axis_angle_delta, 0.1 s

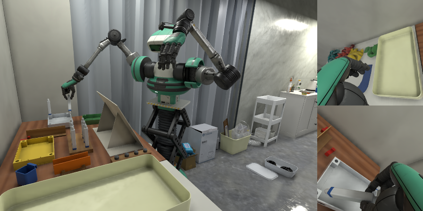R 402 -575 202, -9 -13 -99, 82 -58 1, 5, tips 16 31 124, 17 58 126, 7 45 63, -10 43 56, -22 42 51. L 500 240 461, 1 0 -100, -100 0 -1, 96, tips 15 12 123, 21 -106 124, 4 -106 125, -13 -107 122, -28 -104 102. Base. Camera 1134 553 479, -85 -47 -25, -49 87 4

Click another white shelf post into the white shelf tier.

right position: 4.5 0.1 -0.3; rotation: -0.83 0.52 0.20 9.8; gripper: 0.0; thumb: 0.2 2.0 -0.6; index: 0.2 -2.0 -0.9; middle: 0.0 0.0 0.0; ring: 0.0 0.0 0.0; little: 0.0 0.0 0.0
left position: 0.0 -0.1 0.0
base: 0.0 0.0 0.0
